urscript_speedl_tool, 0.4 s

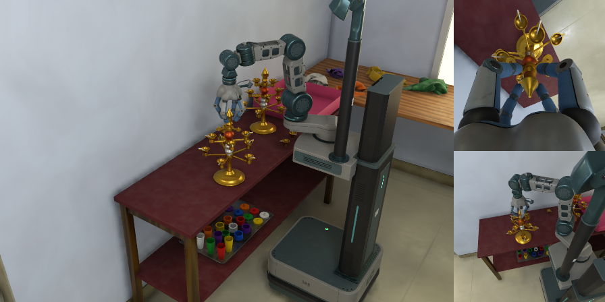R 8 947 1897, 0 100 0, -40 0 -92, 44, tips 0 -32 157, 32 0 158, 0 31 157, -32 0 158. Base. Camera 1273, 0 51 86, 100 0 0

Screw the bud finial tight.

speedl(in_tool([-0.001, 0.001, 0.000, 0.00, 0.00, -2.11]), a=5)
rq_move(199)
set_thumb([0.000, 0.012, 0.000])
set_index([-0.015, 0.000, 0.000])
set_middle([0.000, -0.013, 0.000])
set_ring([0.015, 0.000, 0.000])
set_base([0.000, 0.000, 0.000])
